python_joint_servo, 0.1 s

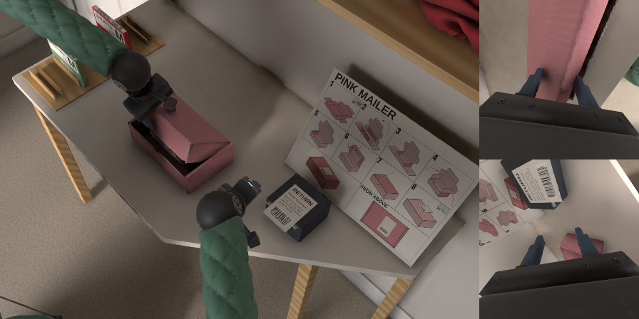R joints 125 61 -123 124 -105 46 -23, 749 -249 149, 59 30 -75, -79 6 -61, 60. L joints 126 32 -120 112 100 -67 -14, 737 69 151, 25 1 -97, -97 -4 -25, 61. Torso joints 448. Base. Camera 347 -704 1185, 36 43 -82, 76 -65 0
right.servo_j([2.188, 1.071, -2.147, 2.163, -1.831, 0.797, -0.393])
right.gripper.move(0.060)
left.servo_j([2.200, 0.554, -2.102, 1.961, 1.751, -1.167, -0.244])
left.gripper.move(0.061)
torso.move(0.448)
base.move(0.000, 0.000, 0.000)

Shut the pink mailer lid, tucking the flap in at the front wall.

right.servo_j([2.185, 1.126, -2.167, 2.243, -2.088, 0.863, -0.271])
left.servo_j([2.216, 0.556, -2.151, 2.066, 1.524, -1.089, -0.063])
left.gripper.move(0.060)
